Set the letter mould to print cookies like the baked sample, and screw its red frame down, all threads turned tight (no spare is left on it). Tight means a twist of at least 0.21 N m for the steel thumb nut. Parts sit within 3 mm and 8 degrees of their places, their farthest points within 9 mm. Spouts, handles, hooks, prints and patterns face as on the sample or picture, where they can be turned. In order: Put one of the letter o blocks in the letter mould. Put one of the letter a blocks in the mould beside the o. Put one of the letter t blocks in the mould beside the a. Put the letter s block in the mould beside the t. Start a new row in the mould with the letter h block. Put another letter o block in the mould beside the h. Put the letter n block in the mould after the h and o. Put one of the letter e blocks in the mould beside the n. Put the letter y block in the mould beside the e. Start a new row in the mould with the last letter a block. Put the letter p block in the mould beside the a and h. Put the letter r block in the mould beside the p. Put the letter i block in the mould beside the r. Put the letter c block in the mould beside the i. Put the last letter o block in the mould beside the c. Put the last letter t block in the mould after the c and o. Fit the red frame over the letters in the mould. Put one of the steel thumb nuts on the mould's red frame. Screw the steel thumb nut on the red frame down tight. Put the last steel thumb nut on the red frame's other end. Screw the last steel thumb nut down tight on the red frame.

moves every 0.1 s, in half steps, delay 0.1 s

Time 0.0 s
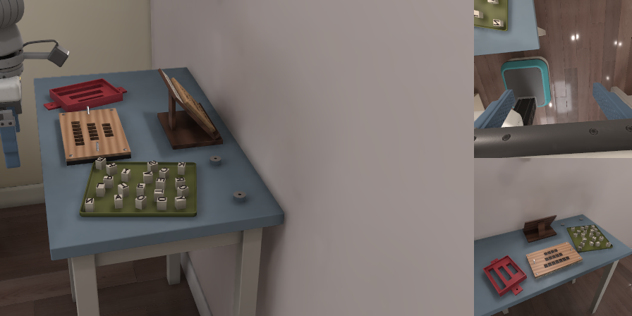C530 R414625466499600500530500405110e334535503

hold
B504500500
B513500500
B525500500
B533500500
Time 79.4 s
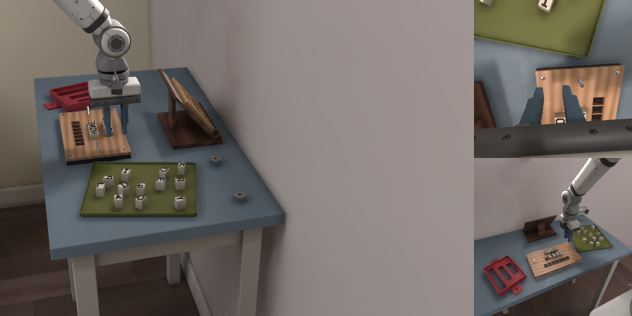C530 R437670566499600500406499466026e377545540

R581500398500498500500
R578500399500496500500
R578500399499496497500
R578500399
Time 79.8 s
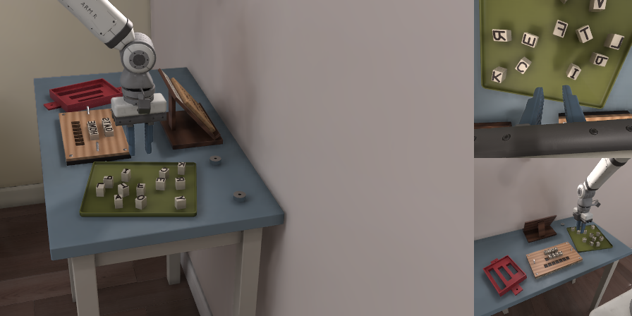C530 R454671545499600500407499464026e386549531

R580502400498496499500
R576506407
R564512417
R548514435
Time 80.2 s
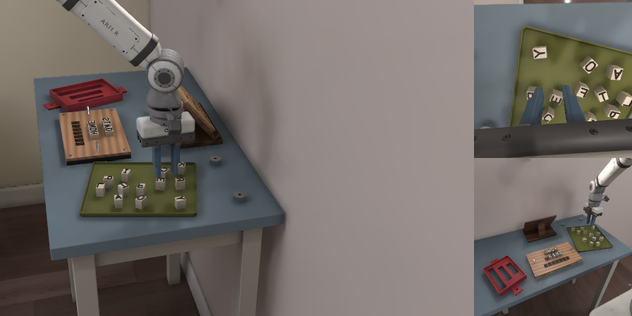C530 R469671526499600500407499462026e396555522

R532518458498498499500
R517518478
R507514492
R503508499501500498500
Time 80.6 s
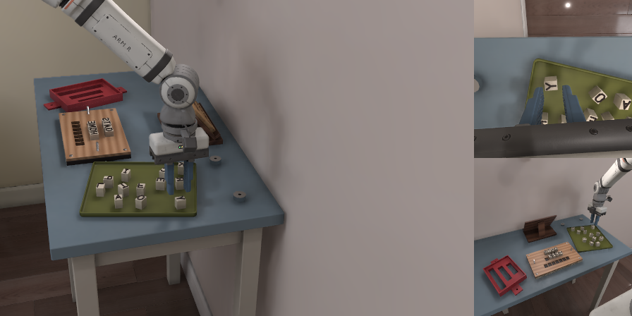C530 R476675516499600499408498462026e402560517

hold
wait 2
R501502503
R501506504
R501512504
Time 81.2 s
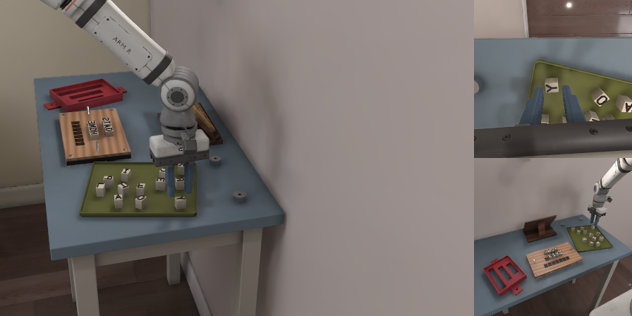C530 R477676516499600500408499462026e403561517

R499516502
R500518500
R500518500
R500514500
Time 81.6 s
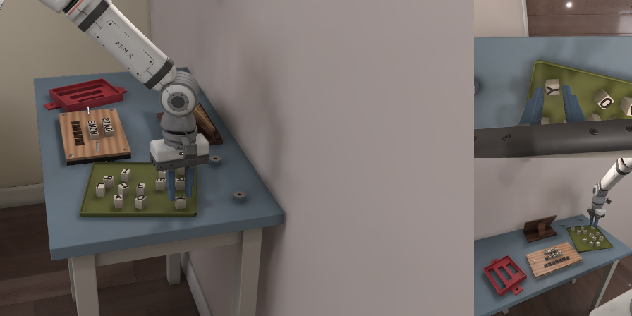C530 R477679517499600500408499462026e405562517

R500510500
hold
hold
R498500499500500500486
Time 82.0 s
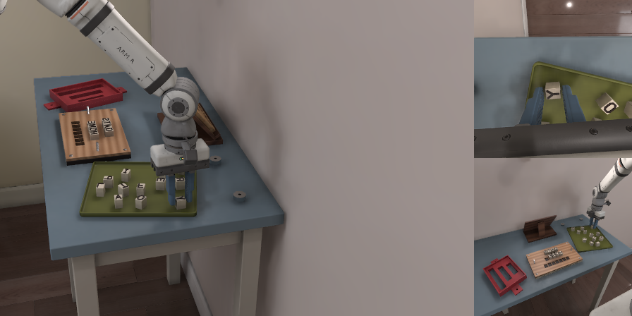C530 R477682517499600500408499462026e406563517

hold
hold
hold
hold
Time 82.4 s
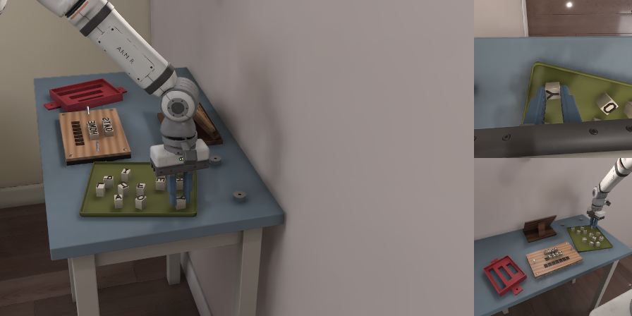C530 R477682517499600500408499462019e406563517

hold
R500490500500500500490
R500480500
R499466502
R495458509
R481456526
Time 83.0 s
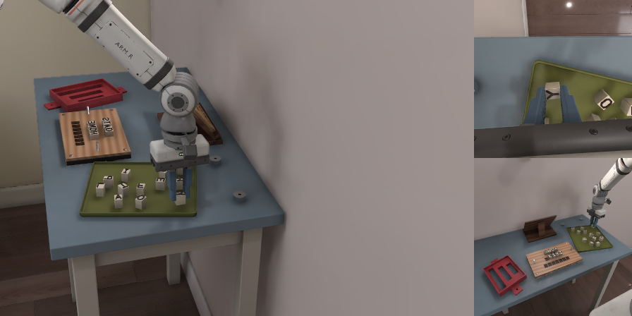C530 R477678517499600500408499462019e404561517

R465458544500502500500
R448470565
R435482584499502502500
R425492596499502502500
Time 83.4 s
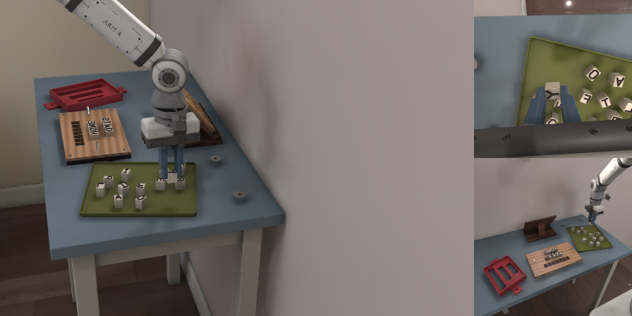C530 R470670526500600500407500462019e396554521

R422496601502504501500
R421498603
R421500603502502501500
R423500604500504500500
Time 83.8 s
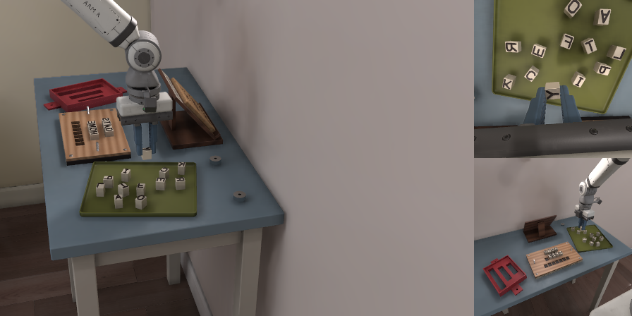C530 R456668544500600499407499464019e386548530

R421500603
R421500603501502503500
R422500601501502503500
R424500602502504501500
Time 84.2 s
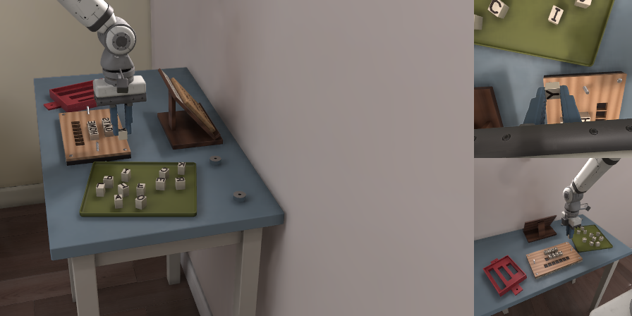C530 R437669569500600499406499466019e377545539

R422500601
R425502596502502501500
R435506586500502500500
R452516566
